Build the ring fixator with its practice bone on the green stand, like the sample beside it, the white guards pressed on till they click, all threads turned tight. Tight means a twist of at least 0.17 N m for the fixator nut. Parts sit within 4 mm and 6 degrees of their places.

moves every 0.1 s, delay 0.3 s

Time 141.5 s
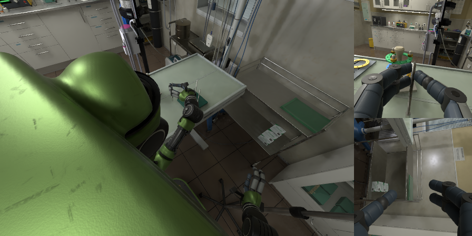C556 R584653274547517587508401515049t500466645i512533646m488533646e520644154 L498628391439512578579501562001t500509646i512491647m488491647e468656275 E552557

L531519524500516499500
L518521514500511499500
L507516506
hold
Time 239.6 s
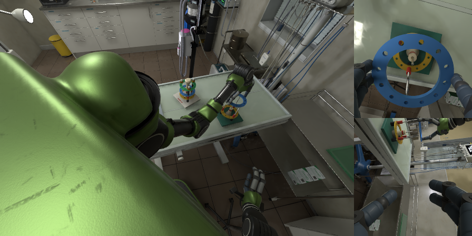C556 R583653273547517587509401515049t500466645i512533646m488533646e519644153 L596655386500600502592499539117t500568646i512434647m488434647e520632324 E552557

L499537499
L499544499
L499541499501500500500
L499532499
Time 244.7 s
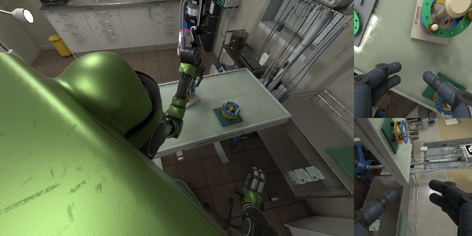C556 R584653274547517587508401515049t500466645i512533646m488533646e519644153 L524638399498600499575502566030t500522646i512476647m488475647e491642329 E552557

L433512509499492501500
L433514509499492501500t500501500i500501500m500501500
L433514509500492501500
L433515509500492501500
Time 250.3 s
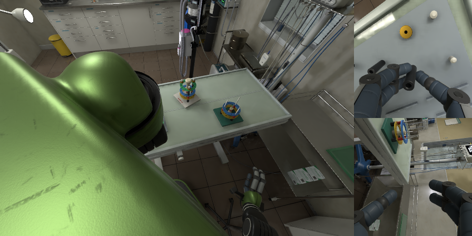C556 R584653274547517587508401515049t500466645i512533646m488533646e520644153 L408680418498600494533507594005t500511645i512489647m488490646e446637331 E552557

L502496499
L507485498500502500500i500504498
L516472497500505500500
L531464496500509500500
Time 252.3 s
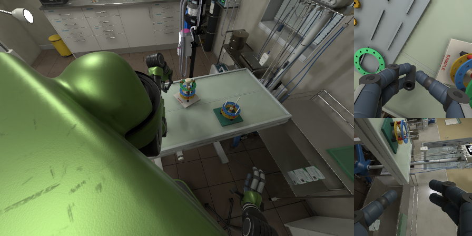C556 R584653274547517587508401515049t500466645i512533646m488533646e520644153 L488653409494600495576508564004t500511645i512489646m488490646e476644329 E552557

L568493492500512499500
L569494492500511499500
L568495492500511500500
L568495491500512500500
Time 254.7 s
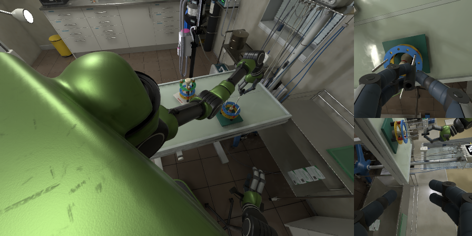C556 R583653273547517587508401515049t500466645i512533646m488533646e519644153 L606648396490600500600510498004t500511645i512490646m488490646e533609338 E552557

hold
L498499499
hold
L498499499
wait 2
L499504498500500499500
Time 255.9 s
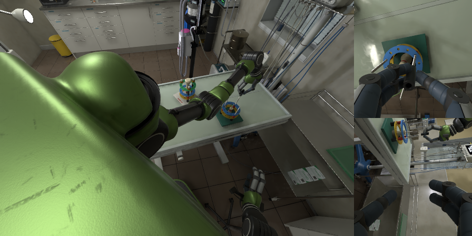C556 R583653273547517587509401515049t500466645i512533646m488533646e519644153 L606650395492600500600508497004t500511645i512490646m488490646e531612337 E552557

L499534499
L499541499
L499539499
L499531499
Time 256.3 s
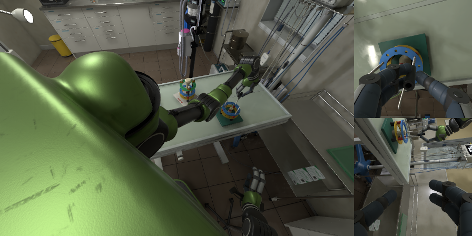C556 R583653273547517587508401515049t500466645i512533646m488533646e519644153 L606657395492600500600508497004t500511645i512490646m488490646e531613337 E552557

L499517499
L499508499
hold
hold
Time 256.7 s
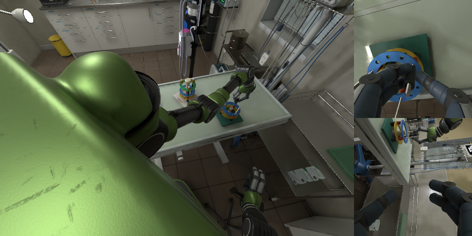C556 R583653273547517587509401515049t500466645i512533646m488533646e519644153 L606669395492600500600508497004t500511645i512490646m488490646e530615336 E552557

hold
Lt500498499i500502499m500502499
Lt500499500i500501500m500501500
Lt500502500i500498500m500498500
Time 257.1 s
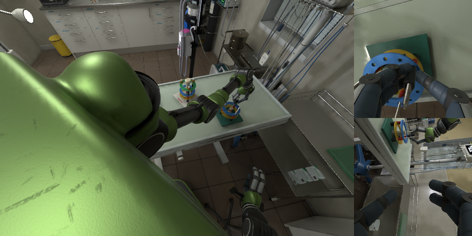C556 R583653273547517587508401515049t500466645i512533646m488533646e519644153 L606672395492600500600508497005t500512645i512489647m488489646e530615336 E552557

Lt500503500i500497500m500497500
Lt500504500i500496500m500496500
Lt500504500i500496500m500496500
Li500496500
Lt500502500m500498500
Lt500502500m500498500
hold
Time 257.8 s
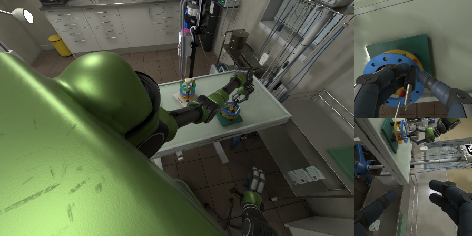C556 R583653273547517587509401515049t500466645i512533646m488533646e519644153 L606672395492600500600508497013t500516645i512485647m488486646e530615336 E552557

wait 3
L499498499
L499490499
L499476499
L500458499
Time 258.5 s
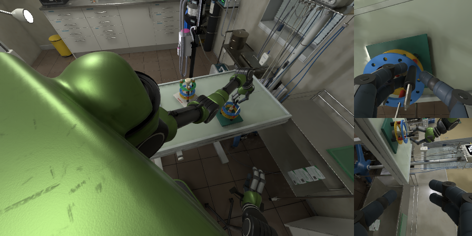C556 R583653273547517587508401515049t500466645i512533646m488533646e519644153 L606672395492600500600508497018t500518645i512483647m488483646e530615336 E552557

L500443499
L493439499500498500500
L482443499500496500500
L465458500500493500500
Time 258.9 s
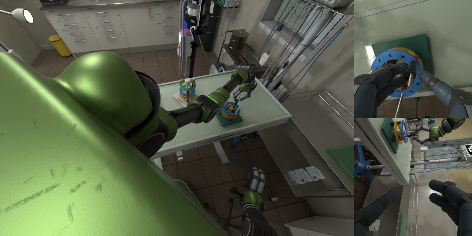C556 R583653273547517587508401515049t500466645i512533646m488533646e519644153 L606660395492600500600508497018t500518645i512483647m488483646e530614336 E552557

L448477500500490501500
L436493500500488501500
L430502499499488501500
L430505499499487500500
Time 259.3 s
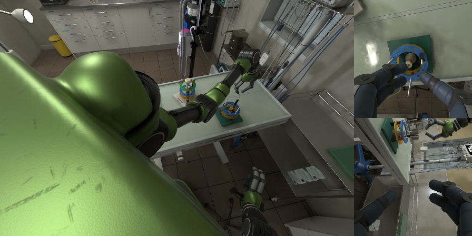C556 R583653273547517587509401515049t500466645i512533646m488533646e519644153 L598644396493600500600507503018t500518645i512483647m488483646e529615337 E552557

L430507499499487500500
L430508500500487501500
L430509500500487501500
L431509499500487501500
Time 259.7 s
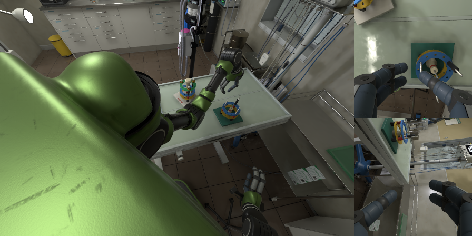C556 R583653273547517587508401515049t500466645i512533646m488533646e519644153 L575644396493600499598507518018t500518645i512483647m488483646e517628334 E552557

L431509499500487500500
L431509499500488501500
L431510500500488501500
L431510500500487501500
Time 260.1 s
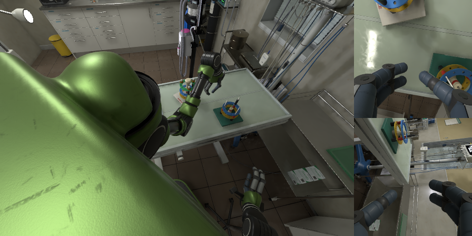C556 R584653274547517587508401515049t500466645i512533646m488533646e519644153 L551648396493600498594507533018t500518645i512483647m488483646e503638330 E552557

L432511499500487500500
L432511499500487500500
L432511499500487501500
L431511500500487501500
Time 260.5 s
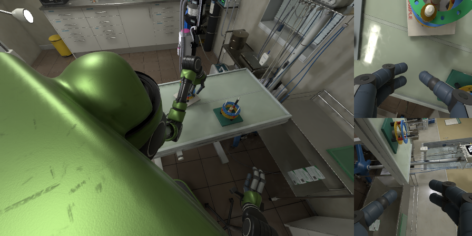C556 R584653274547517587508401515049t500466645i512533646m488533646e519644153 L524652397494600497587507549018t500518645i512483647m488483646e489645324 E552557

L432512499500487501500
L432512499500488500500
L432512499500488500500
L432512499500487500500
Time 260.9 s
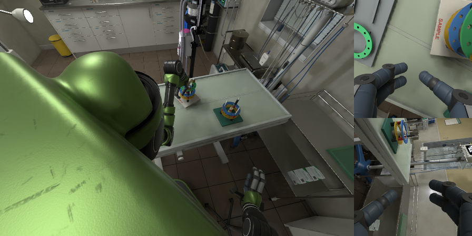C556 R584653274547517587508401515049t500466645i512533646m488533646e520644153 L500656397494600495578507562018t500518645i512483647m488483646e479649319 E552557

L432513499500487501500
L432513499500487501500
L432514499500487501500
L432514499500487501500
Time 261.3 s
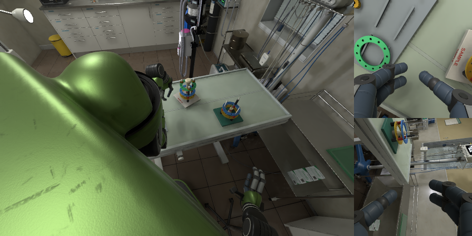C556 R584653274547517587508401515049t500466645i512533646m488533646e520644153 L479660397496600495569507572018t500518645i512483647m488483646e473650316 E552557

L432514499500487501500
L433514499500488501500
L433515500501488501500
L433516500501487501500
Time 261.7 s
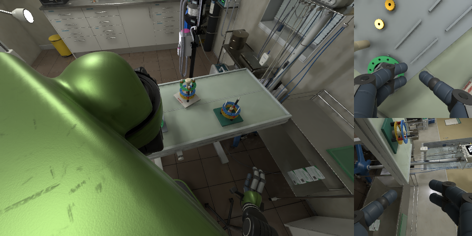C556 R584653274547517587508401515049t500466645i512533646m488533646e520644153 L452666398496600493555507583018t500518645i512483647m488483646e465650314 E552557

L433517499501487501500
L435518499500487500500
L437519499500488500500
L445519499500489501500
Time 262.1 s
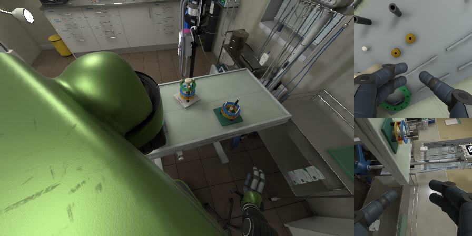C556 R584653274547517587508401515049t500466645i512533646m488533646e520644153 L428672398497600493541507591018t500518645i512483647m488483646e458649315 E552557

L458518499501491501500
L474514499501494501500
L488507499
hold
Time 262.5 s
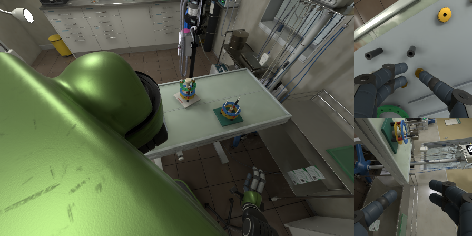C556 R584653274547517587508401515049t500466645i512533646m488533646e520644153 L408679398498600493528507596018t500518645i512483647m488483646e451646317 E552557

hold
hold
hold
hold
L502499499
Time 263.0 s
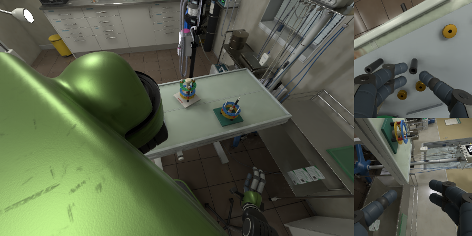C556 R584653274547517587508401515049t500466645i512533646m488533646e520644153 L405681398498600493526507596018t500518645i512483647m488483646e450646317 E552557

hold
hold
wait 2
L500505500
L501511501
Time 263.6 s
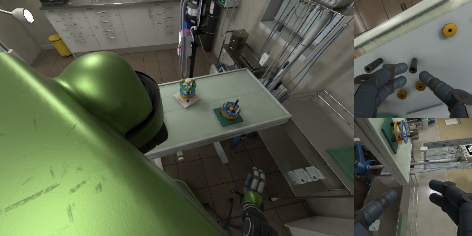C556 R584653274547517587508401515049t500466645i512533646m488533646e520644153 L405681398498600493526507596018t500518645i512483647m488483646e450646317 E552557

L501518501
L501522500
L500522500
L500520499
L500513499500500500500
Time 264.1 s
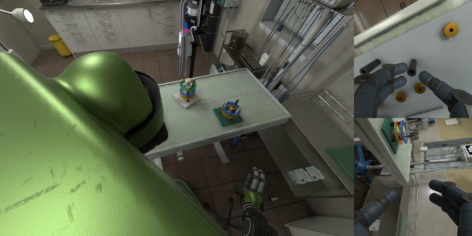C556 R584653274547517587508401515049t500466645i512533646m488533646e520644153 L405685399498600493526507596018t500518645i512483647m488483646e450646317 E552557

hold
hold
Lt500497500i500504500m500503500
Lt500496500i500505500m500504500
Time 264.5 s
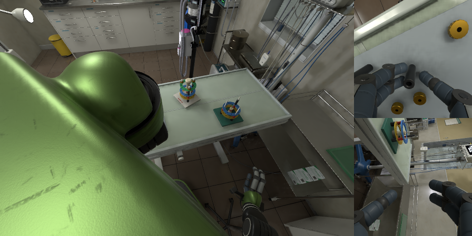C556 R584653274547517587508401515049t500466645i512533646m488533646e520644153 L405692399498600493526507596018t500518645i512483647m488483646e451647316 E552557

Lt500496500
Lt500496500i500505500m500504500
Lt500496500i500505500m500504500
Lt500496500i500505500
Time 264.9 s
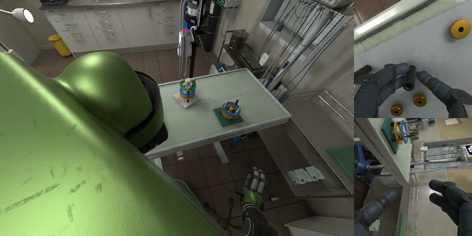C556 R584653274547517587508401515049t500466645i512533646m488533646e520644153 L405692399498600493526507596011t500515645i512487647m488486646e451647316 E552557

Lt500501500i500501500m500504500
Lt500501500m500501500
Lt500496498i500503498m500501499
Lt500493497i500505498m500502499
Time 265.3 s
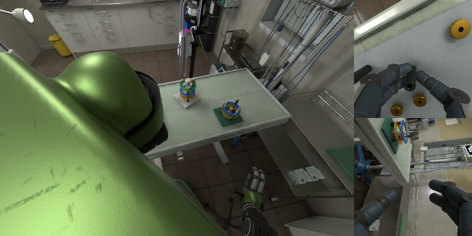C556 R584653274547517587508401515049t500466645i512533646m488533646e520644153 L405692399498600493526507596006t500512646i512490647m488489646e451647316 E552557

L501497499t500495499i500503499m500501500
L501488499i500503499m500502499
L501477499
L500468499i500504499
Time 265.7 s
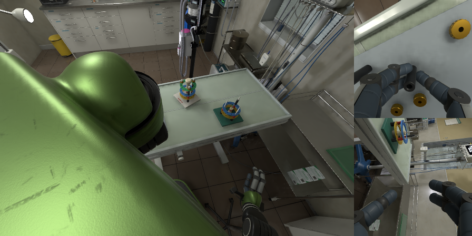C556 R584653274547517587508401515049t500466645i512533646m488533646e520644153 L405692399498600493526507596005t500512645i512490646m488489646e451647316 E552557

L500466499
L500475499
hold
L500496499
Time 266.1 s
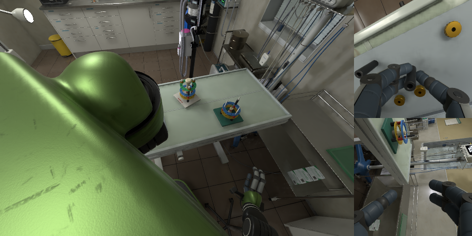C556 R584653274547517587508401515049t500466645i512533646m488533646e520644153 L405685399498600493526507596005t500512646i512490647m488489646e450646316 E552557

Lt500496498
hold
L502498499
L511490498500503500500i500504498
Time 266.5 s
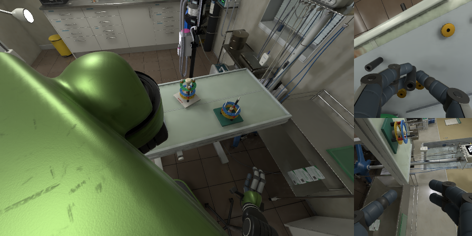C556 R584653274547517587508401515049t500466645i512533646m488533646e520644153 L405680399498600493526507596005t500512646i512490647m488489646e450646317 E552557

L524481497500507500500m500503499
L540476495500511500500
L553476493500513500500
L561478491500514500500t500496498
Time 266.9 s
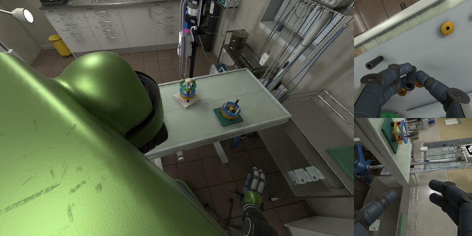C556 R584653274547517587508401515049t500466645i512533646m488533646e520644153 L409677399498600493529507595005t500511645i512490647m488489646e451646317 E552557

L564481491500515500500t500495498i500505498
L565483491500515500500
L565484491500515499500
L565485491500515499500
